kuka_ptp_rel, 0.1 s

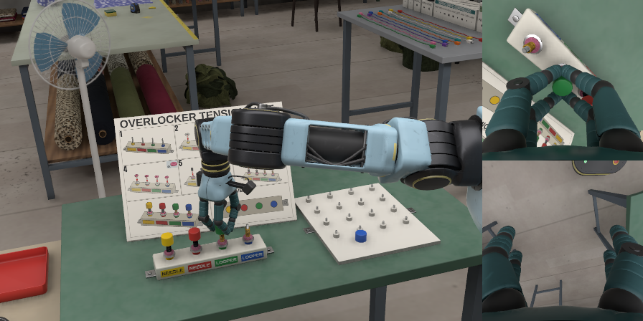R joints -2 119 18 122 -57 87 127, 360 -307 279, 0 0 -100, 0 100 0, 112, tips 19 -66 131, 19 66 131, -19 66 131, -19 -66 131. L joints 42 108 -63 92 -77 70 136, 313 603 91, 0 0 -100, -87 49 0, 0, tips 19 5 131, 19 -7 131, -19 -7 131, -19 6 131. Torso joints 721. Base. Camera -801 492 770, 90 5 -42, 3 -100 -5

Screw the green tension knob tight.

L: PTP_REL {A1 1.31, A2 0.04, A3 -1.01, A4 0.37, A5 -0.51, A6 0.03, A7 -12.25}
L: SET_index({index_x 0.0, index_y 1.4, index_z -0.4})
L: SET_middle({middle_x 0.0, middle_y 1.6, middle_z -0.6})
L: SET_ring({ring_x 0.0, ring_y -1.4, ring_z -0.4})
